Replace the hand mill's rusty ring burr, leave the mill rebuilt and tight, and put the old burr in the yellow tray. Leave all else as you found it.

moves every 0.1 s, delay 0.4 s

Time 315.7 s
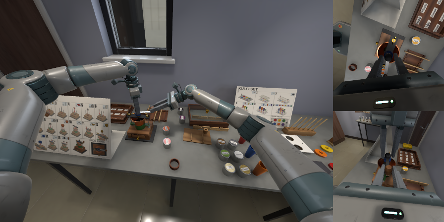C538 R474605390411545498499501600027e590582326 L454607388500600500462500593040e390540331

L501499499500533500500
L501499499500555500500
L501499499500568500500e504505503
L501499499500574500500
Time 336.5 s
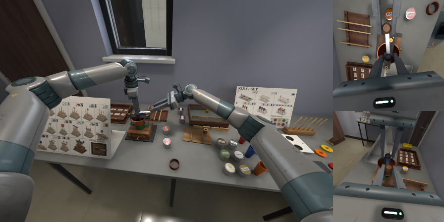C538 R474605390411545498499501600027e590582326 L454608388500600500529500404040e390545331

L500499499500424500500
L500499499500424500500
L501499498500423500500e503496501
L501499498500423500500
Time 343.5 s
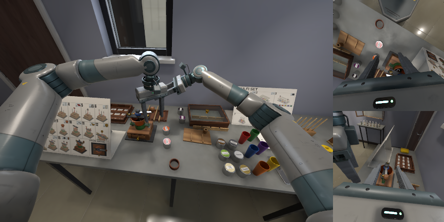C538 R482580390411545499499501600056e595568327 L486594355499600501414500450072e404536337

L528556469500489499500
L521562475500489499500
L516566482500488499500
L511567486500489499500e515543505
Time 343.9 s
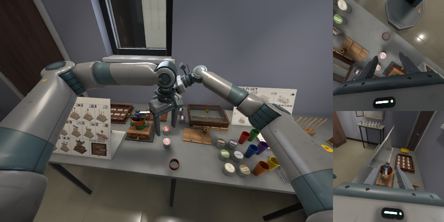C538 R482580390411545499499501600056e595568327 L500600339500600500421500439078e416536341

L508567490500489499500
L505562493500490499500
L502550496500492500500
L501536498500494500500
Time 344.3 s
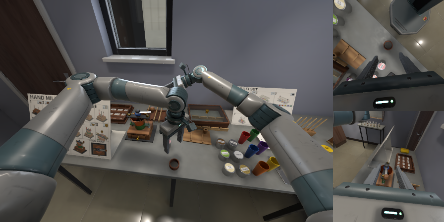C538 R482580390411545499499501600056e595568327 L508620331500600500429500429078e425547344

L500522498
R500499498 L500513498
hold
hold
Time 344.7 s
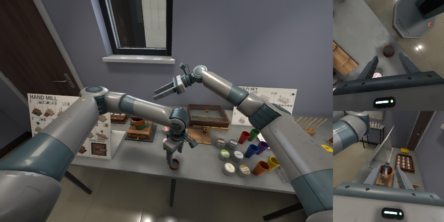C538 R482580390411545499499501600056e595568327 L511640328500600500438500421078e429561344

hold
hold
hold
hold
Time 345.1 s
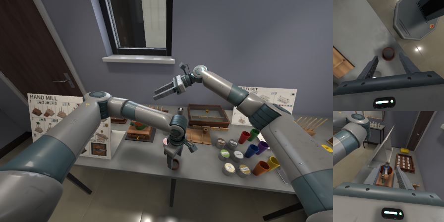C538 R482580390411545499499501600056e595568327 L511646328500600499440499420078e429565344

R499499499 L499499500
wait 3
L499511499
L499522499
L499526499
L499522499
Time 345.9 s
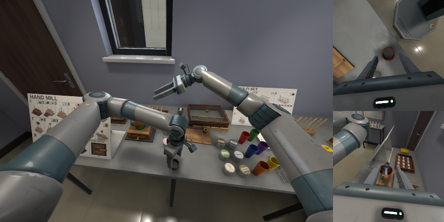C538 R482580390411545499499501600056e595568327 L511646328500600500440500420078e429565344

L500513499
hold
hold
L499500499
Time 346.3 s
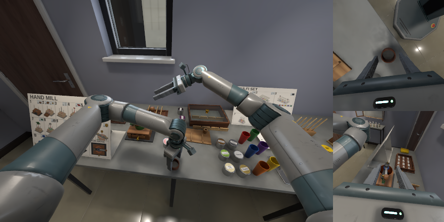C538 R482580390411545499499501600056e595568327 L510653328500600499440499420078e429568344

L499500499501500500460
L499500499500500500460
L500499499500500500460
L500499499500500500490
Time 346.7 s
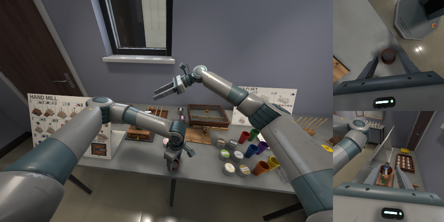C538 R482580390411545499499501600056e595568327 L510655328500600500440500420078e429571343

L500499499500500500490
L500499499500500500490
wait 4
R510495497 L500489499
R521491496 L500477499
R535485495 L500459500
R545481493 L500445499e498464503
R548480493 L498437499e495456503
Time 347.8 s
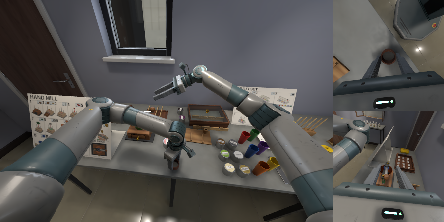C538 R482580390411545499499501600056e595568327 L510655328500600500440500420057e429571343

R547481493e528493487 L496434499
R538485494e521495490 L490436499
R529486495e516492492 L482438501
R517492496 L468450502
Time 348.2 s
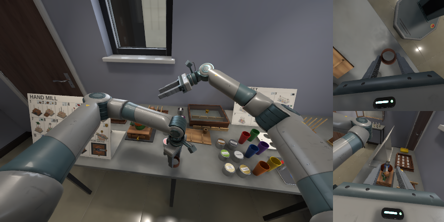C538 R491576389411545499499501600056e602567324 L510645328500600500440500420057e428564344

L455463504
L447481505
L446495505
L457507503
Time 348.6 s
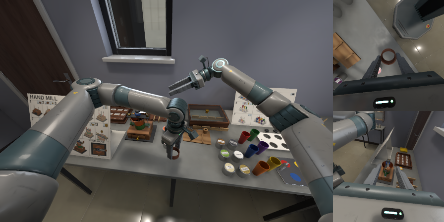C538 R504571387411545499500501600056e610564320 L508624329500600500440500420057e424549344

L471513501
L485511500
hold
hold
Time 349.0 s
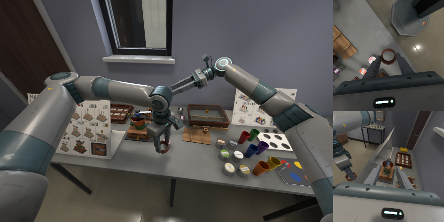C538 R507570387411545499499501600056e612563320 L493616330501600500440500420057e409544340

L499500499
hold
hold
hold
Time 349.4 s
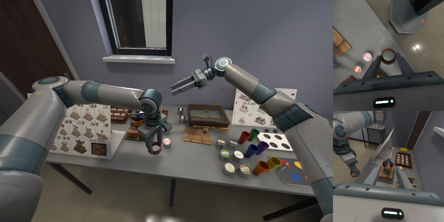C538 R507570387411545499499501600056e612563320 L486619331500600499440500420057e401547337

hold
B499503498
B497507496
B495513493
B493518490
B491524487
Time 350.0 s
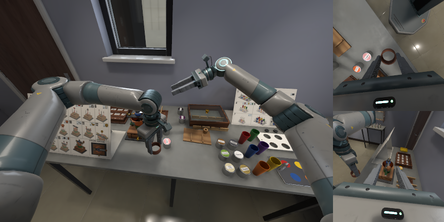C538 R507570387411545499499501600056e612563320 L485620331500600500440500420057e401547337

B489528484
B487533481
B485538478
B484542476
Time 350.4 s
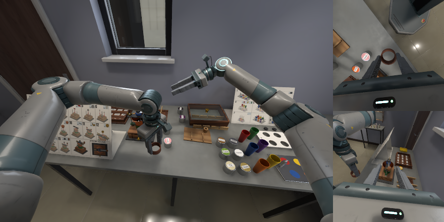C538 R506570387411545499499501600056e611563320 L485620331500600500440499420057e401547337

B483546474
B481550472
B480554469
B479557468
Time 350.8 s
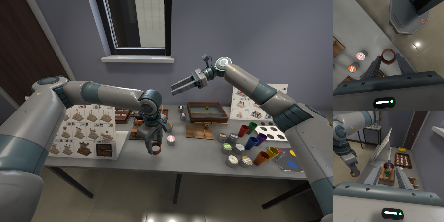C538 R506570387411545499499501600056e611563320 L485620331500600500440500420057e401547337

B478560466
B477563465
B476565463
B476567462
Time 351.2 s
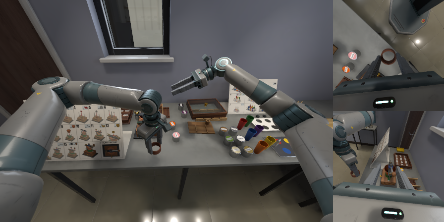C538 R506570387411545499499501600056e612563320 L485620331500600500440500420057e401547337

B476568462
B475569462
B474569461
B475570460
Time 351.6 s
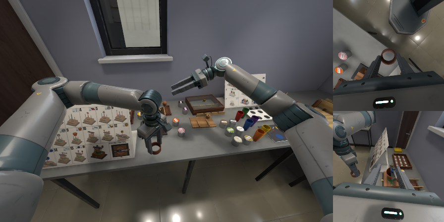C538 R507570387411545499499501600056e612564320 L485620331500600500440500420057e401547337

B475569461
B475569461
B475567462
B476566463
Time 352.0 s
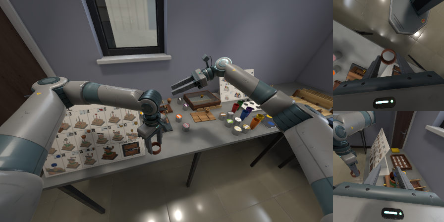C538 R507570387411545499499501600056e612564320 L485620331500600500440500420057e401547337

B477564464
R500499499 B478562465
B478558467
B479555469
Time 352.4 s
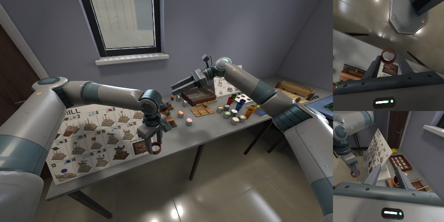C538 R507570387411545499499501600056e612564320 L485620331500600500440500420057e401547338

B481552471
B482549473
B483544475
B485540477
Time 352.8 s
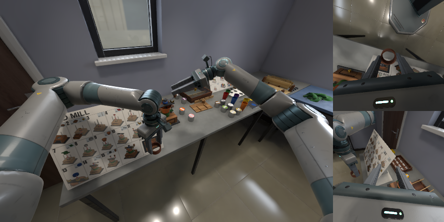C538 R507570387411545499499501600056e612564320 L486620331500600500440500420057e402547338

B487536480
B488531482
B490525485
B492520488
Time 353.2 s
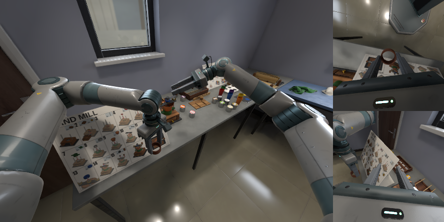C538 R507570387411545499499501600056e612563320 L486620331500600500440500420057e402547338

B494516491
B496510494
B498505497
hold
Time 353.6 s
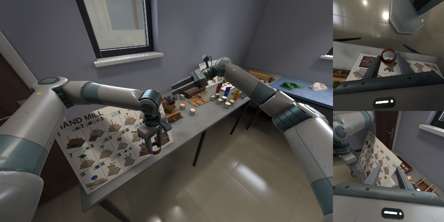C538 R507570387411546499499501600056e613563320 L486620331500600500440500420057e402547338

hold
hold
hold
hold
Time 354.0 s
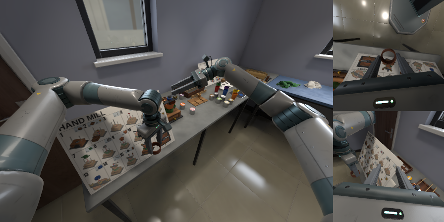C538 R507570387411546499499501600056e612564320 L486620331500600500440500420057e402547338

L496488500500499500500
L492476502500498500500
L482460506500496500500
L472449509500495500500
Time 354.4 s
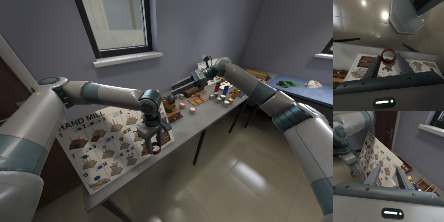C538 R506570387411545499499501600056e612563320 L485620331500600500440500420057e401547337

L464443511500494500500
L458441513500494500500
L456442514500494500500
L454443515500494501500e463475472
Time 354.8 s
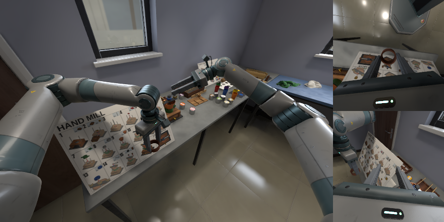C538 R506570387411545499499501600056e612563320 L483614332500600500442500419057e398544336

L452444516500494501500e467477472
L451446518500494501500e469480472
L449448520500494501500
L448452523500493501500
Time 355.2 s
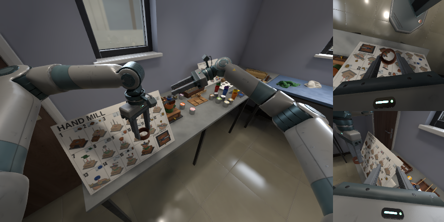C538 R507570387411545499499501600056e612563320 L471596336501600500447500415057e386535328

L446456526500493501500e476483473
L444461529500493500500e478478471
L442468533501494500500e481479473
L442476536501494501500e485487479
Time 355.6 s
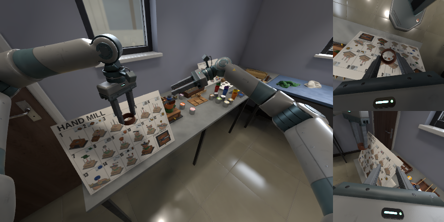C538 R507570387411545499499501600056e612563320 L455578342500600499453500412057e375528319

L441488539501494501500e488492483
L440501540501493501500e490499488
L440515537501493501500e488509491
L441527533501493501500e487516493
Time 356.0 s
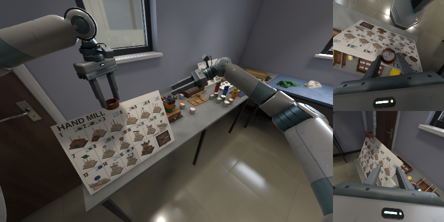C538 R507570387411545499499501600056e612563320 L437565352501600499460499408057e368522309

L444537527501494501500
L447544523501494501500
L450551519501494501500
L452554516501494501500
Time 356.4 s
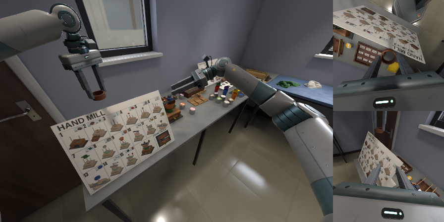C538 R507570387411545499499501600056e612563320 L418564364501600499467499406057e363521304

L454557513501494501500
L456559511500493501500e490523493
L458560509500493501500e492523495
L459560509500493501500e494527498
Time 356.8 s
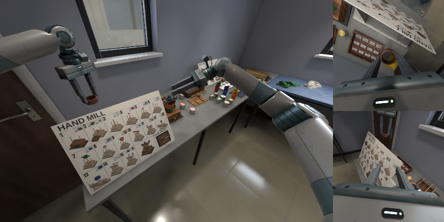C538 R507570387411545499499501600056e612564320 L400577373501600499473499404057e358529301

L461561508501494501500e495529500
L461562508501494501500e496528499
L463563507501494501500e499525503
L465564506501494501500e501524505
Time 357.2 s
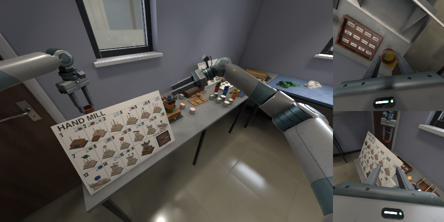C538 R507570387411545499499501600056e613564320 L386596377501600499480499402057e354537298

L469564506501494501500e503523506
L474561505501494501500
L482551503
L489538501501496500500
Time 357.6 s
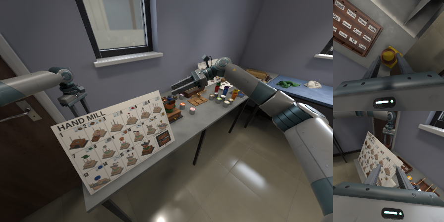C538 R507570387411545499499501600056e613563320 L373617380501600499487499401057e352546297

L496524500
L499513499
hold
L500501499
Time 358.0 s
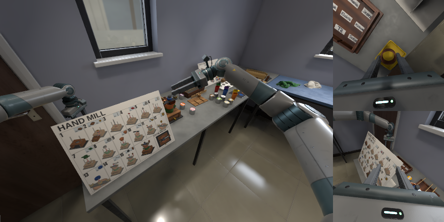C538 R507570387411545499499501600056e613564320 L363637382500600499494499400057e353553299

hold
hold
hold
hold
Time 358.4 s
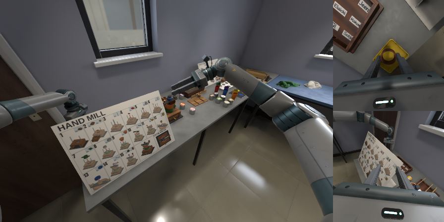C538 R507570387411545499499501600056e613564320 L362644382500600500496500400057e353556299

hold
L502497499
L503497499
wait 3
L492504496
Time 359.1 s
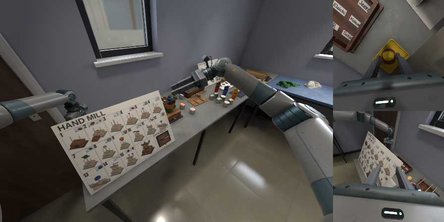C538 R507570387411545499499501600056e613564320 L362644382500600500496500400057e353556299

L485511494
L483519493500499500500
L489523495
L495522497
L499517498500500501500
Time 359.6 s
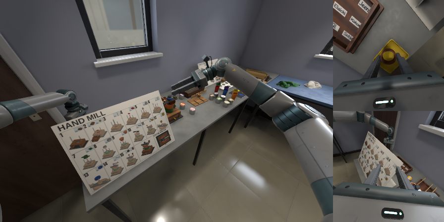C538 R507570387411545499499501600056e613564320 L362644382500600500496500400057e353556299

hold
L501503499500500501511
hold
hold
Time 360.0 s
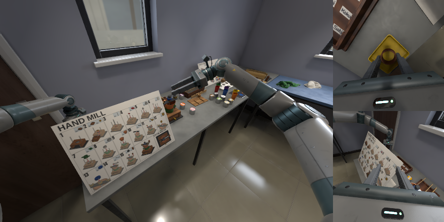C538 R507570387411546499499501600056e613564320 L357652381501600500497500400057e353559299

hold
hold
hold
L501485498e501492503
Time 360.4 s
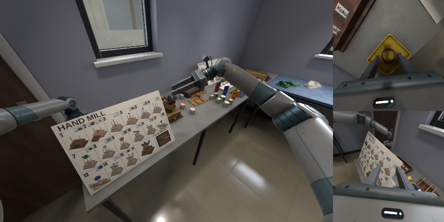C538 R507570387411545499499501600056e613564320 L357654381500600500497499400068e353561300

L501470498
L502451498
L504441495
L510438487
L518441477
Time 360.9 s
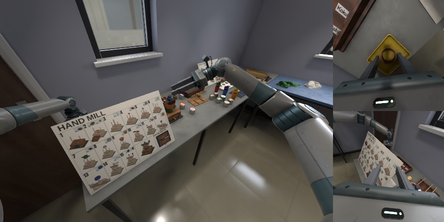C538 R507570387411545499499501600056e613564320 L357653381500600499497499400068e354560299

L525449467
L528457463
L526467466
L522476472
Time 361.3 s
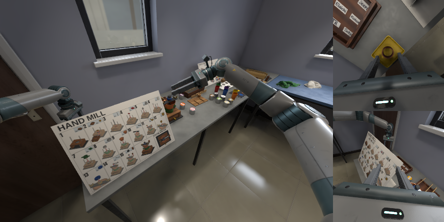C538 R507570387411545499499501600056e613564320 L359635379500600500497500400068e351554296

L515486482
L508493490
hold
hold
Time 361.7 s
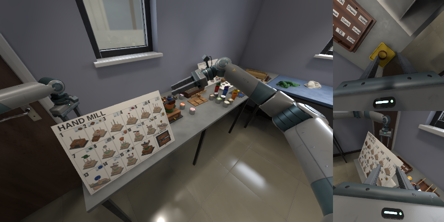C538 R507570387411545499499501600056e612564320 L367622369499600500497500400068e346550287

hold
hold
hold
hold
